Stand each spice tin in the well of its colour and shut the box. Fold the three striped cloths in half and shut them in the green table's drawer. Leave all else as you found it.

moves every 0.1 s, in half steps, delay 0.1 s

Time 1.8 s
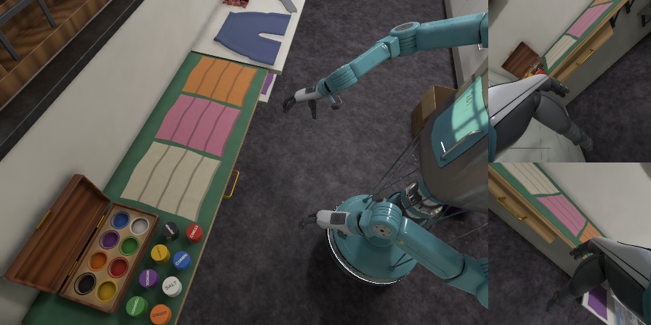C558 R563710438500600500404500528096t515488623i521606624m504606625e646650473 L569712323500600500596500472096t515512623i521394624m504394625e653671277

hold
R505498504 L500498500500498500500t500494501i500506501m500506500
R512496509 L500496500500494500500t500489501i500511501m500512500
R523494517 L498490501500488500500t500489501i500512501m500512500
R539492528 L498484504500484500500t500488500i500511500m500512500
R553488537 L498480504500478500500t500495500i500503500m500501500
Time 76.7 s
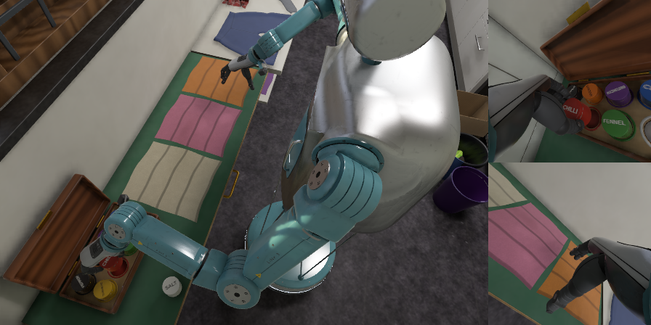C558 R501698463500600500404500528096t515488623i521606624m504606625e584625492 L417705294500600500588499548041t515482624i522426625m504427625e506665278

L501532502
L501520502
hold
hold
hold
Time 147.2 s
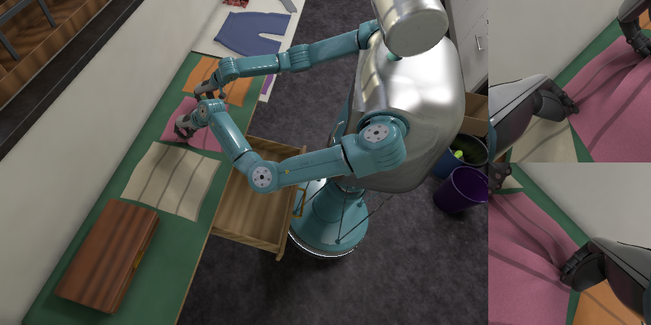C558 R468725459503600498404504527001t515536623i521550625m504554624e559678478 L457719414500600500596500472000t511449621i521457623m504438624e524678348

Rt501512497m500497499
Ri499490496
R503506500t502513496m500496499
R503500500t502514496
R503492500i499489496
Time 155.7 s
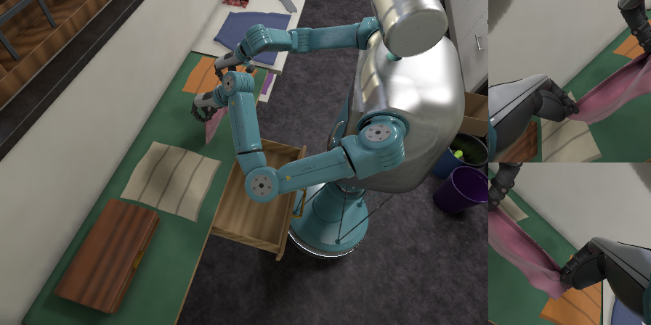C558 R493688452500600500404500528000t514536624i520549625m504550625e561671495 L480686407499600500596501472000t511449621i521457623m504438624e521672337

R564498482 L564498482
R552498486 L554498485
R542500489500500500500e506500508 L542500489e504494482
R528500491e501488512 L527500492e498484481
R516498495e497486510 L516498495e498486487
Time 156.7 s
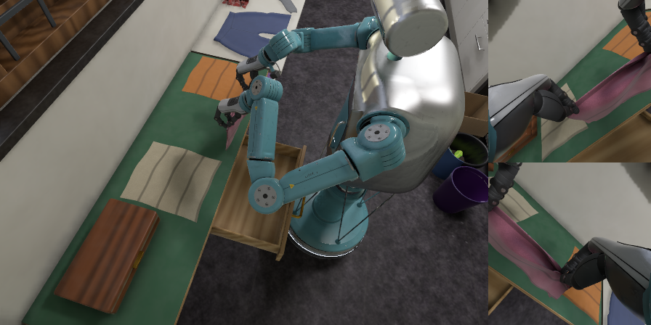C558 R509687447500600499404500528000t514536624i520549625m504550625e563672498 L496686403500600500596500472000t511449621i521457623m504438624e523671331

B498504500
B494514500
B489528500
B484540500
B480549500
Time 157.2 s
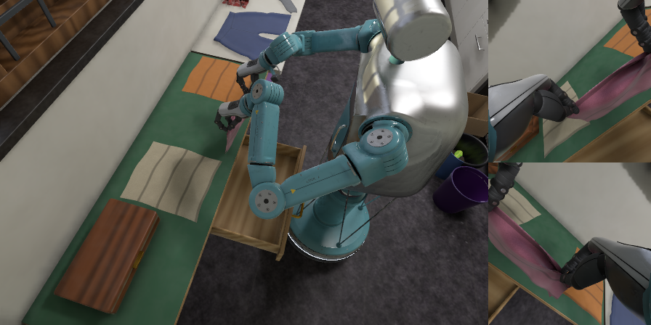C558 R510687441500600499404500528000t514536624i520549625m504550625e564672491 L497686397500600500596500472000t511449621i521457623m504438624e523671324

B478553499
B479552499
B481547500
B484539500
B489527500
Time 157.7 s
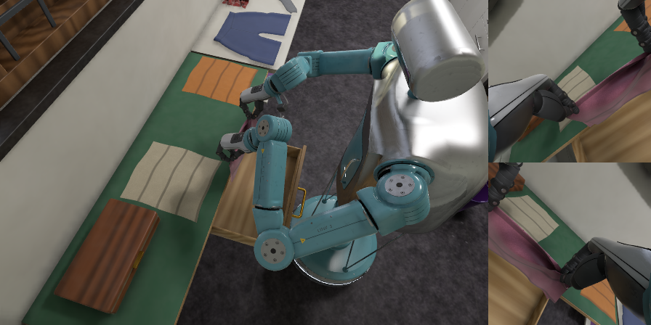C558 R513687410500600500404500528000t514536624i520549625m504550625e567672462 L500686366500600500596500472000t511449621i521457623m504438624e526671295

B494513500
hold
hold
hold
hold
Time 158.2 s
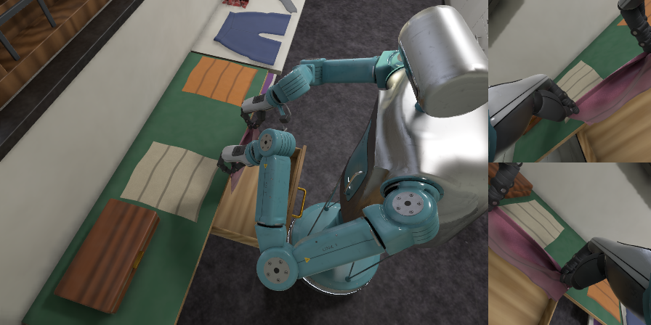C558 R514687403500600499404500528000t514536624i520549625m504550625e568672454 L501686359500600500596500472000t511449621i521457623m504438624e527671287

hold
hold
hold
hold
hold
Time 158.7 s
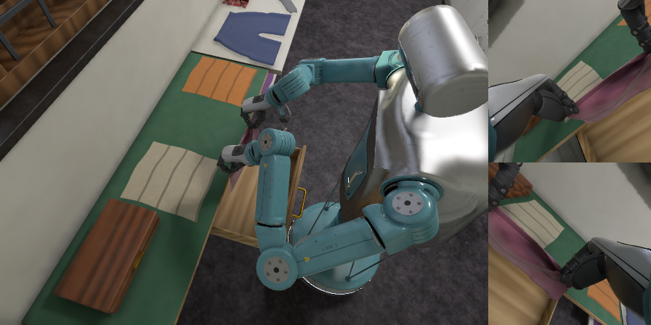C558 R514687403500600499404500528000t514536624i520549625m504550625e568672454 L501686359500600500596500472000t511449621i521457623m504438624e527671287

hold
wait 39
R500504500 L500504500
R500508500e502494509 L500508500e498492491
R500516500e502490513 L500516500e499490486
R500520500e504496512 L500522500e502496486
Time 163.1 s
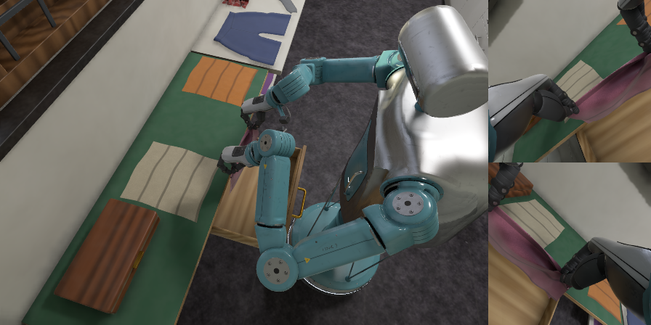C558 R514688403500600500404500528000t514536624i520549625m504550625e568672454 L501687359500600500596500472000t511449621i521457623m504438624e527671286

R500528500e508506507 L502528499e506506488
R500532500 L500532500
R500532500 L500534500
R501532502 L500534500
R500534500 L502534499
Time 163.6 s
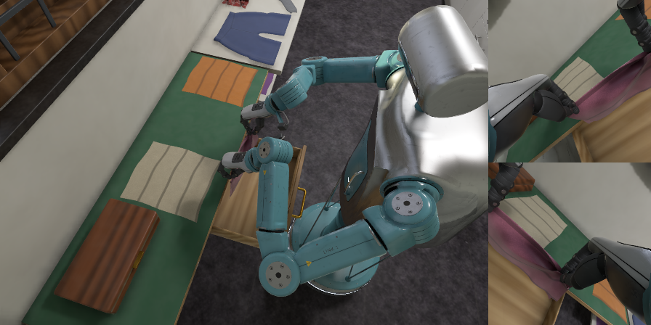C558 R514697403500600499404500528000t514536624i520549625m504550625e571674456 L501696359500600500596500472000t511449621i521457623m504438624e529673283

R500534500 L500534500
R498534501 L498532501
R497532502 L498532501
R493532500 L494532502
R490530503 L491532502
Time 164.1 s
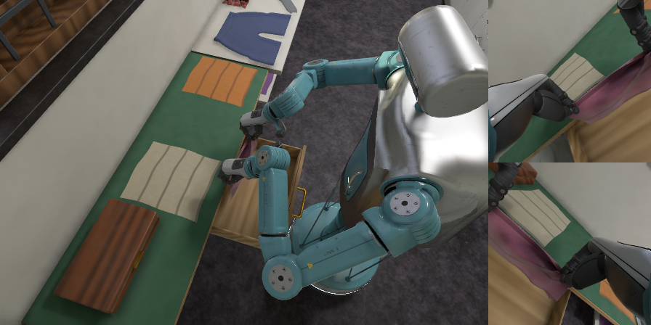C558 R513705403500600499404500528000t514536624i520549625m504550625e573678457 L500704359500600500596500472000t511449621i521457623m504438624e531676282

R488530504 L488532504
R488530504 L487530502
R488532504 L488530504
R491530502 L490530503
R499530498501500502500e506506501 L496532501501500502500
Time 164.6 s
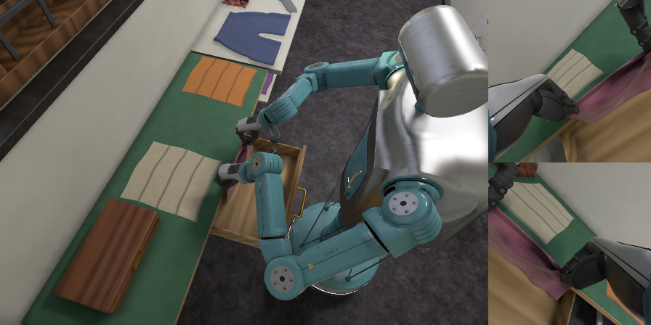C558 R510714404500600500404500528000t514536624i520549625m504550625e575681456 L497713360500600500596500472000t511449621i521457623m504438624e533679282

R508530497 L504532499
R515528496501500502500 L514528495500500503500
R521524494500500503500e519524498 L521526494501500504500
R524524495500500503500e522524499 L522524493
R524524495501500502500 L522524493501500502500
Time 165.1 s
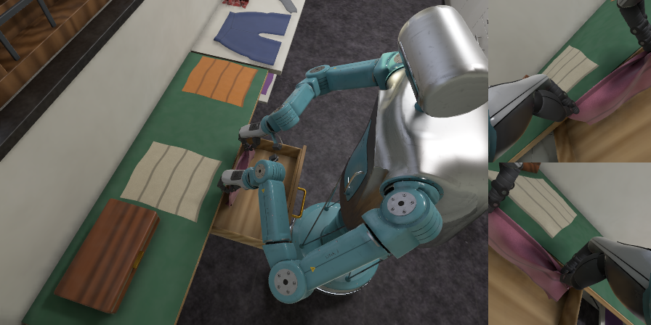C558 R514722403498600500404498528000t514536624i520549625m504550625e579686456 L501721359498600501596502472000t511449621i521457623m504438624e537683279

R522524493501500502500 L522524493
R522524493501500502500 L524524495501500502500
R522524493501500502500 L524524495500500503500
R522522493500500503500 L522524493500500503500
R522524493500500503500 L522524493
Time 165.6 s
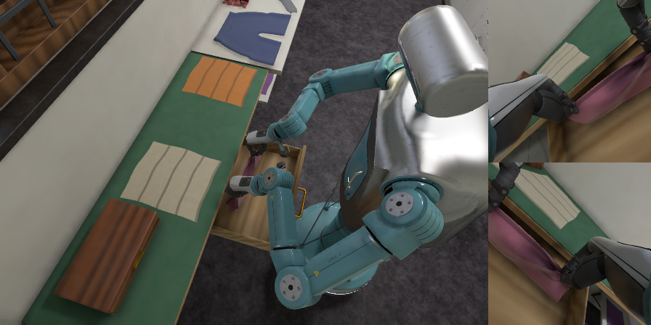C558 R519727401497600501404496528000t514536624i520549625m504550625e583689456 L506727357496600501596504472000t511449621i521457623m504438624e541686277

R522524493 L524524492501500502500
R524524495501500502500 L522524493
R524522495502500503500 L522524493500500503500
R522524493 L524524495500500503500
R522524493501500502500 L524524495501500502500
